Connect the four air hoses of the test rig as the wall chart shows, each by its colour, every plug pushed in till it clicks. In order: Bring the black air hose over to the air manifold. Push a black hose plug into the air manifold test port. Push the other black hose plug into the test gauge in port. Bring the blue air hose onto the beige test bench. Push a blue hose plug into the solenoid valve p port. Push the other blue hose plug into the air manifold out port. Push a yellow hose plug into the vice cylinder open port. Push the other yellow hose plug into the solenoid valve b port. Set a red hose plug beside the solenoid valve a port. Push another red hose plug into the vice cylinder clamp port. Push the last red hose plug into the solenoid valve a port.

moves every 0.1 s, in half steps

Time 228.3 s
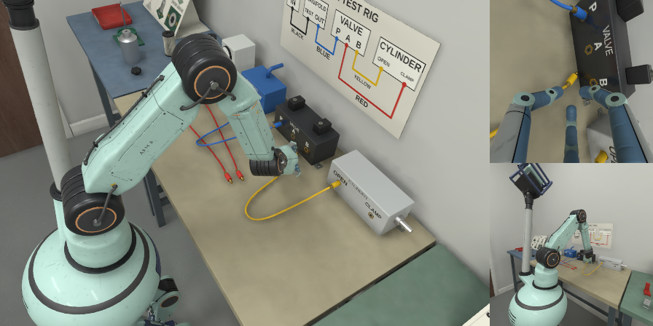C546 R540715462536565566592462487029t500477647i519511647m480511647e482596406

R507502514500498500500
R515506531500494500500
R521512541500490500500
R521516543500488500500
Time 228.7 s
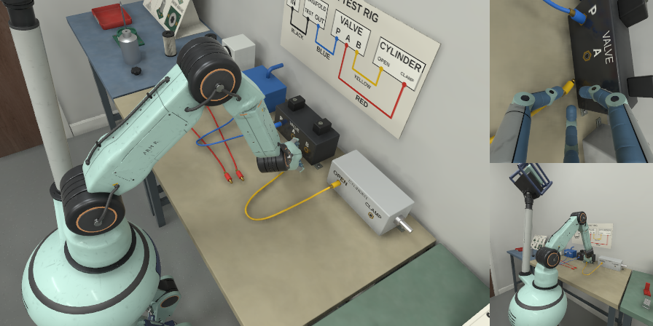C546 R543717469532565568592462492029t500477647i519511647m480511647e484599408

R516520535500490500500
R509522520
R505522509
R503518503
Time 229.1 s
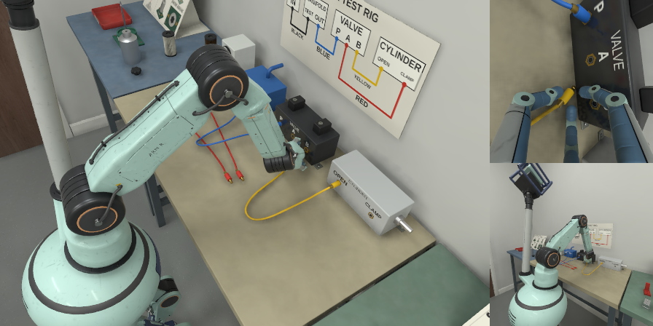C546 R545721473530565569593462495029t500477647i519511647m480511647e488604411

R500518500
R500516500t500504500i497498500m503498500
R499512498t500503499i495497498m504498498
R499512498t500505499i491494496m508495497
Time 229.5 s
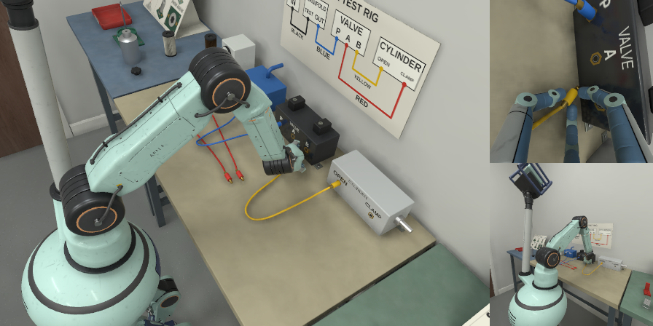C546 R545724473530565570592462495021t500483645i516510646m484510645e489606412

R502512499t500506497i488493494m510493495
R502510499
hold
Rt500502500i496498499
hold
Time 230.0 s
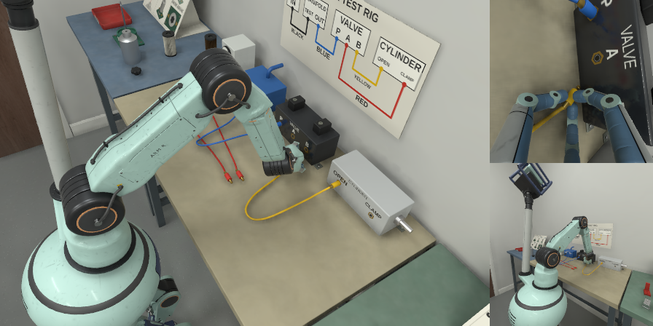C546 R545725473530565570592462495012t500486644i510506643m487510644e490606412

Ri496498498m506493497
Rt500503499i495497497m507493496
R500502500500500500500t500504499i494497497m508492496
R499498498505500496500m508492495
R499496496513500494500
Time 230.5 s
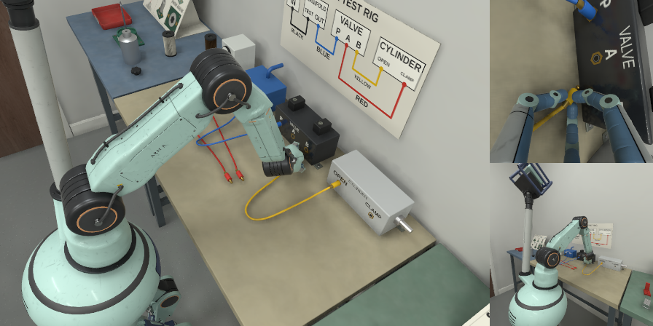C546 R545724473531563571592461494010t500485645i508505643m487509645e490607412

R496498495518500492500
R496496495524500490500t500507497i499499500m506493497
R498496494526500489500t500506498i501501501m503494498
R498496494522500490500i501500501m504493498
